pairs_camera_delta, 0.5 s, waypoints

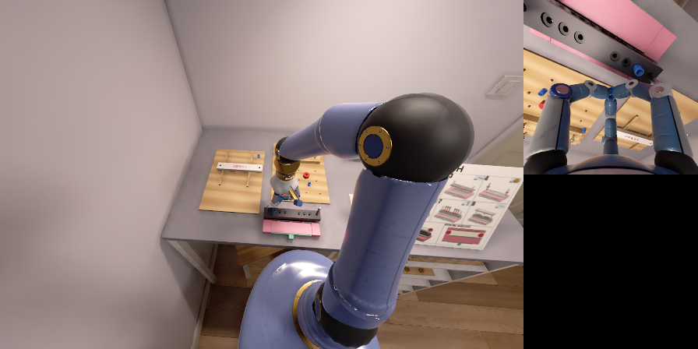R 72 89 723, 0 61 79, -99 -9 7, 7, tips 0 -11 132, 10 6 132, -10 6 132. Base. Head 5 52. Camera 704, 0 -62 -78

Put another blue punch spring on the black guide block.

position x=-8 y=+32 z=-23 rotation rx=-0.6 ry=-1.6 rz=-2.1 grip=-7 thumb thumb_x=+0 thumb_y=+3 thumb_z=-2 index index_x=-5 index_y=-2 index_z=-3 middle middle_x=+5 middle_y=-2 middle_z=-3 | base forward=+0 left=+0 turn_left=+0.0 | head pan=+0.0 tilt=-0.1
